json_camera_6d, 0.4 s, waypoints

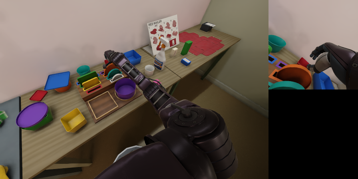R -186 -211 704, -25 19 95, -45 -89 6, 24, tips 13 21 104, 19 57 105, 5 57 105, -8 33 56, -18 33 50. Base. Head -36 53. Camera 628, 0 -60 -80
{"arm": {"position": [-0.186, -0.211, 0.704], "rotation": [-0.859, 0.408, -0.310, -0.445, -0.893, 0.058], "gripper": 0.024, "thumb": [0.013, 0.021, 0.104], "index": [0.019, 0.057, 0.105], "middle": [0.005, 0.057, 0.105], "ring": [-0.008, 0.033, 0.056], "little": [-0.018, 0.033, 0.050]}, "base": [0.000, 0.000, 0.000], "head": [-0.627, 0.928]}

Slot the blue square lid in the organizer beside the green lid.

{"arm": {"position": [-0.186, -0.211, 0.703], "rotation": [-0.859, 0.408, -0.310, -0.446, -0.893, 0.058], "gripper": 0.023, "thumb": [0.013, 0.021, 0.104], "index": [0.019, 0.058, 0.105], "middle": [0.005, 0.057, 0.105], "ring": [-0.008, 0.034, 0.055], "little": [-0.018, 0.033, 0.049]}, "base": [0.013, 0.038, 0.030], "head": [-0.627, 0.928]}
